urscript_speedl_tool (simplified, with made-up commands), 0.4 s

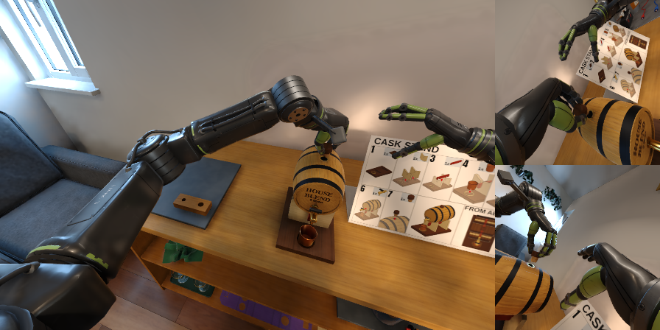R 378 258 442, -67 57 48, -46 -82 34, 96, tips 15 -13 123, 21 106 124, 4 107 125, -13 106 121, -27 102 104. L 215 284 431, 19 95 26, -86 29 -42, 21, tips 16 -28 124, 22 -63 126, 4 -64 126, -12 -58 122, -28 -61 109. Base. Head 18 39. Camera 575, 0 63 78, 100 0 0

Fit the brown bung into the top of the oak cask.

right: speedl(in_tool([0.000, 0.001, 0.001, 0.00, 0.00, 0.00]), a=5)
right: rq_move(0)
right: set_thumb([0.000, 0.000, 0.000])
right: set_index([0.000, 0.000, 0.000])
right: set_middle([0.000, 0.000, 0.000])
right: set_ring([0.000, 0.000, 0.000])
right: set_little([0.000, 0.000, 0.000])
left: speedl(in_tool([0.005, -0.003, 0.002, 0.00, 0.00, 0.00]), a=5)
left: rq_move(238)
left: set_thumb([-0.001, 0.002, 0.003])
left: set_index([0.000, -0.001, 0.000])
left: set_middle([0.000, 0.000, 0.000])
left: set_ring([0.000, 0.000, 0.000])
left: set_little([0.000, 0.000, 0.000])
set_base([0.000, 0.000, 0.000])
set_head([0.00, 0.00])
